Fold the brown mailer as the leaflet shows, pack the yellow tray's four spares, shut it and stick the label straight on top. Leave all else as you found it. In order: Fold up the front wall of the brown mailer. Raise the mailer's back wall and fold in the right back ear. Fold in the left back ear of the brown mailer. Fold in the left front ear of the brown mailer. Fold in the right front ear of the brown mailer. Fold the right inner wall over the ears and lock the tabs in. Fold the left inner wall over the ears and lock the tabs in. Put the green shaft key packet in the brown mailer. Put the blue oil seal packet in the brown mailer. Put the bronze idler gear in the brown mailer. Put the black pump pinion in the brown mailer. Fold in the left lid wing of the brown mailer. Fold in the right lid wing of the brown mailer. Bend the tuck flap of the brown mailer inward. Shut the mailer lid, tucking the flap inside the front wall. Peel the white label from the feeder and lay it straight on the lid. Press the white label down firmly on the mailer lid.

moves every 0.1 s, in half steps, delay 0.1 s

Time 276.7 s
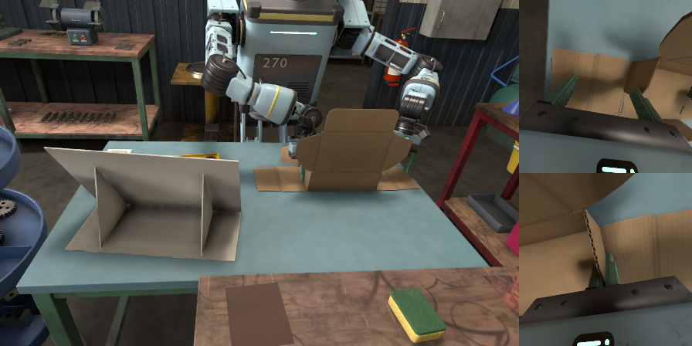C532 R549656483503597477401500488003e476574498 L620647492486594470402483494095e667581575

L437488476487490471500
L442492461497494481500
L454500441
L473504449
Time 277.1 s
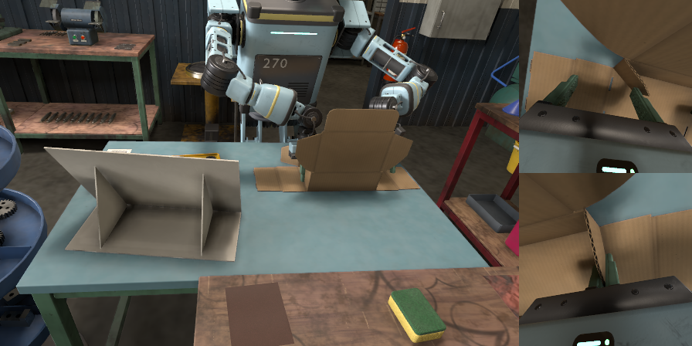C532 R549656483503597477401500488003e475574498 L609646487503593462401499489095e660587564

hold
L499502496
hold
hold
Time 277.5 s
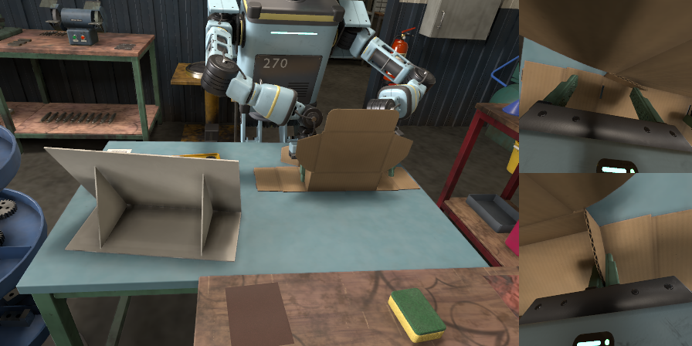C532 R549656483503597477401500487003e476574498 L605646481504593463401500489095e655589558

L501504499
L493504528504500502500
L479502568511500500460e513496518
L480500591517500501460e519492523
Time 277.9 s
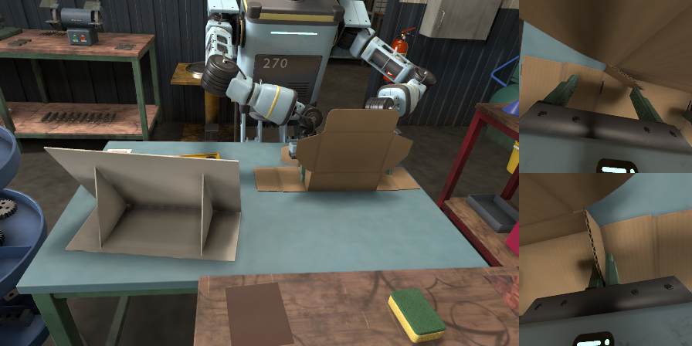C532 R549656483503597477401500487003e476574498 L605646483504593464401500489095e656589559

L493500593518500502460e524490532
L528506575515500502460e535486544
L570510547511500500460e543474556
L592514535508498500460
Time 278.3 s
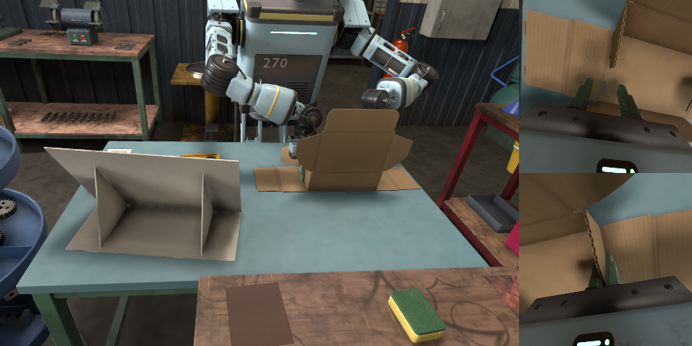C532 R549656483503597477401500487003e476574498 L606645503503597475401500489038e661586566

L593514534507500502469
L580522552
L562526568
L537520553
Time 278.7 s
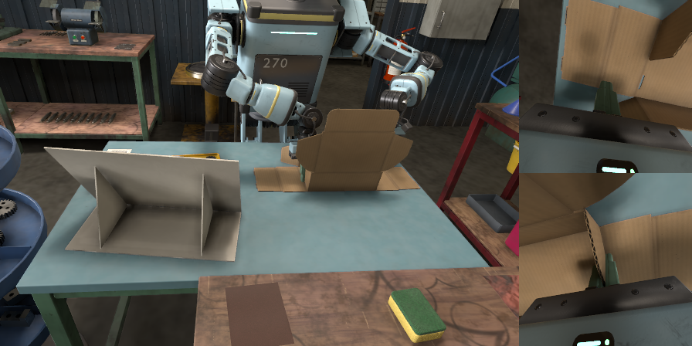C532 R549656483503597477401500487003e476574498 L624649514502598479401500489000e670579582

L515510519
hold
hold
hold
